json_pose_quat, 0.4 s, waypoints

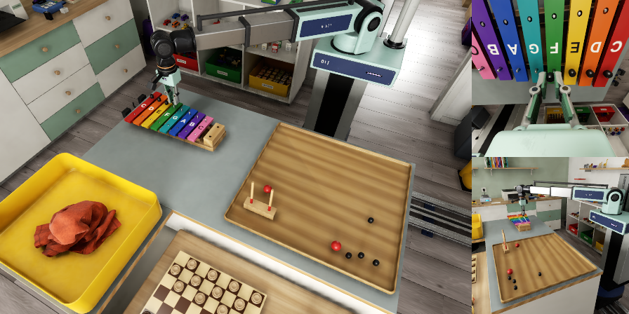R 625 -531 93, 0 0 -100, -1 -100 0, 13. Camera 1326 92 812, -58 -29 -76, -45 89 0
{"arm": {"position": [0.625, -0.531, 0.093], "rotation": [0.000, -1.000, 0.004, -0.002], "gripper": 0.013}}

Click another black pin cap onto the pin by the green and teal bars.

{"arm": {"position": [0.618, -0.540, 0.085], "rotation": [-0.003, -1.000, 0.014, 0.001], "gripper": 0.000}}
